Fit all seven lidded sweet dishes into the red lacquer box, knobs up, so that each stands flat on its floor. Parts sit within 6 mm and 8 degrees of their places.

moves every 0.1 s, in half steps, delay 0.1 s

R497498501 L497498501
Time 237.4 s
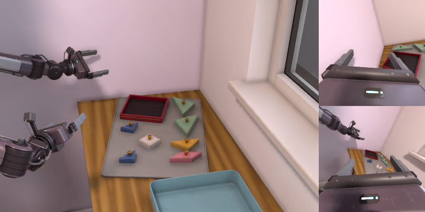C530 R430677537529507596587457477110e345634469 L438687673582507556549541423110e327645594

hold
Le490500515
hold
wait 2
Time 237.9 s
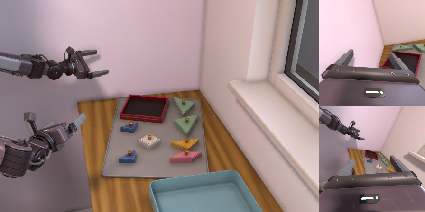C530 R429677537529507596587457477110e345634469 L438687673582507556549541423110e325645596

R498500499
B503497500
B509489500
L501500498 B517479500
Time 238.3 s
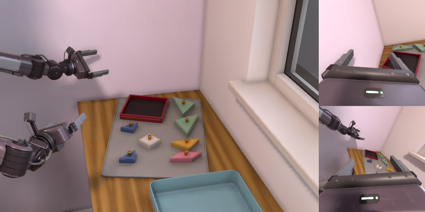C530 R431677537529507596587456477110e347634468 L439687673583507556549541423110e328645594

B526469499
B533461499
B537456499
B539454500
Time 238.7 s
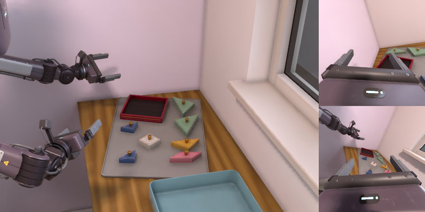C530 R446677526529507595587457477110e359634460 L455687662583507556549541423110e340645586

B538454500
B536457499
B532462499
B526469499
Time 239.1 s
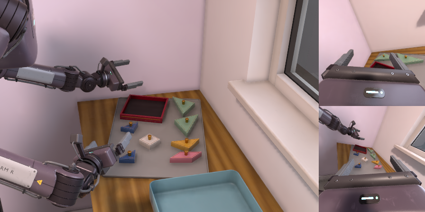C530 R468677511529507595587457477110e381634445 L477687646583507556548542423110e362645571

B519478500
B510488500
hold
hold
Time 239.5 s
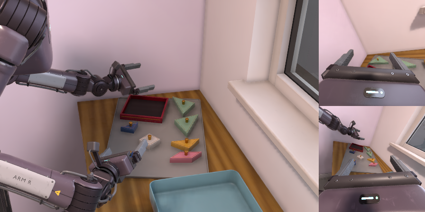C530 R478678504529507595587457477110e392634437 L487687640583507556548542423110e373645563

hold
hold
hold
hold
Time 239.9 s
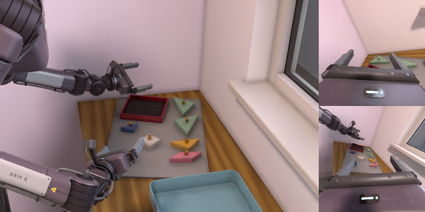C530 R476677505529507595587457477110e391634437 L485687641583507556548541423110e372645564

hold
hold
hold
hold
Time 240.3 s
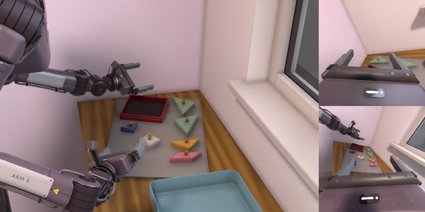C530 R477677505529507595587457477110e392634437 L486687641583507556548541423110e373645564

R497496501 L500500500513502509460
R498490499 L500500500528502520460
R496480498 L497498501544504528460
R494470499 L497498501559506538500
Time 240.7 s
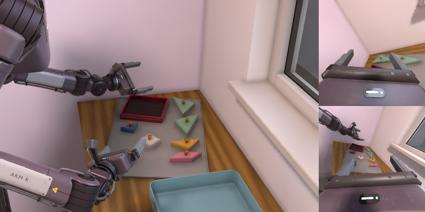C530 R476675505529507595587457477110e391634437 L486687641583507556540562433107e371645566

R493466501 L497500501572506548460
R493464501 L496500500578506553460
R494462499 L497500501580506554460e480496546
R494462499 L500498500582506555463
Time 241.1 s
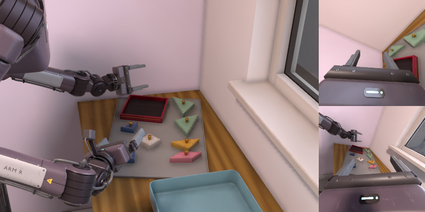C530 R475668504529507595587457477110e388632437 L486687641583507556510596472070e368645572

R494464499 L498498499583508556500
R494464499 L497498501582508555500
R494464499 L497500501582506555500
R494468499 L498498499582506555500
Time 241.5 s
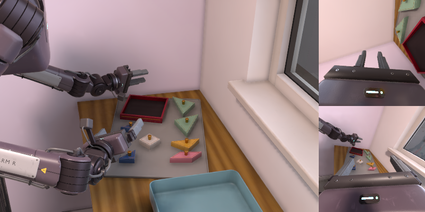C530 R474659504529507595587457477110e384630438 L486687641583507556464584542033e365644584

R496476500 L498498499582508555500
R498486499 L500498500582508555500e500492550
L500500500582506555500
L498500499582506555500
